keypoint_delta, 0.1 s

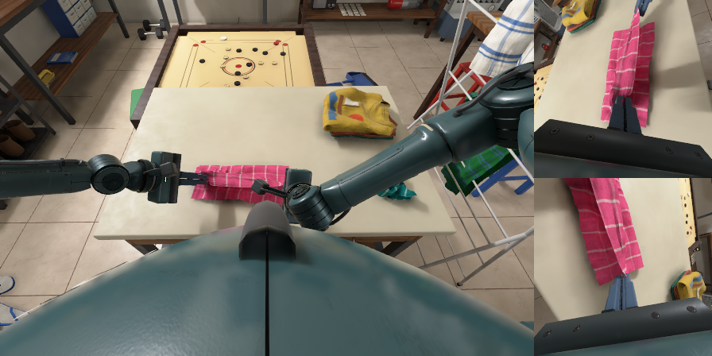R 50 516 330, -11 74 66, 8 -66 75, 2. L -168 512 353, 63 67 40, -10 58 -81, 2. Base. Head 0 55. Camera 1352, 0 82 57, 100 0 0

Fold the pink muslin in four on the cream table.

R496513488506490511505495503 L498511490500494508500498500 B500500500
